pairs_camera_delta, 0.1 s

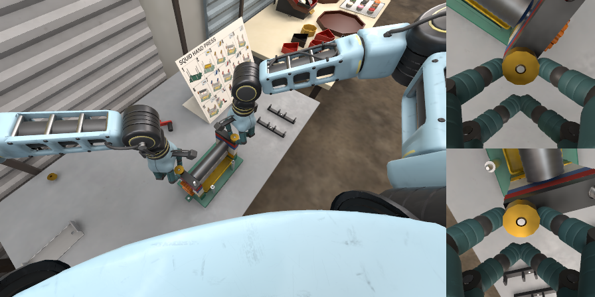R 53 -46 581, 0 47 88, -58 -72 38, 22, tips 18 -18 130, 19 20 130, -19 4 130, -19 -5 130. L -156 65 521, 0 47 88, -6 88 -47, 21, tips 20 19 130, 19 -19 130, -19 -5 129, -19 5 129. Base. Camera 672, 0 -47 -88

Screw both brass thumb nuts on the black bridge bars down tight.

R: position x=+0 y=+0 z=+0 rotation rx=-0.1 ry=+0.0 rz=+0.0 grip=-14 thumb thumb_x=+0 thumb_y=+23 thumb_z=-11 index index_x=+1 index_y=-37 index_z=-21 middle middle_x=+0 middle_y=-33 middle_z=-25 ring ring_x=+0 ring_y=+33 ring_z=-25 | L: position x=+1 y=-2 z=+0 rotation rx=-0.1 ry=+2.4 rz=+4.4 grip=-15 thumb thumb_x=-1 thumb_y=-24 thumb_z=-12 index index_x=+2 index_y=+36 index_z=-22 middle middle_x=+0 middle_y=+31 middle_z=-24 ring ring_x=+0 ring_y=-31 ring_z=-24 | base forward=+0 left=+0 turn_left=+0.0
